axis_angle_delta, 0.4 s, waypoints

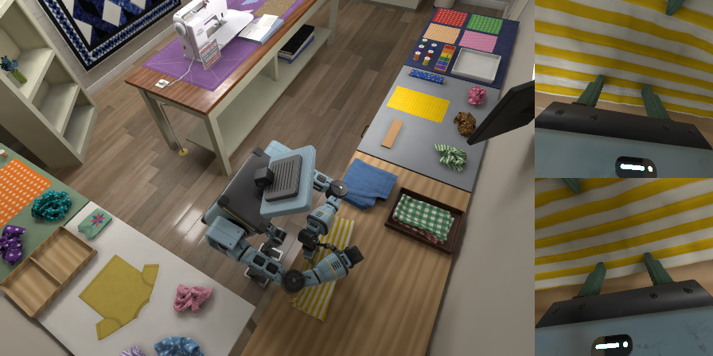R 538 -24 16, -24 -2 -97, -8 100 0, 68. L 414 -35 16, 24 2 -97, 8 -100 0, 66. Base. Camera 570 -583 1576, -33 46 -82, 87 49 -8

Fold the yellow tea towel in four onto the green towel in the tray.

right position: 0.0 0.0 -0.5; rotation: 0.06 0.42 0.91 0.3; gripper: 6.8
left position: 0.0 0.0 -0.3; rotation: -0.18 0.29 -0.94 0.3; gripper: 6.7
base: 0.0 0.0 0.0
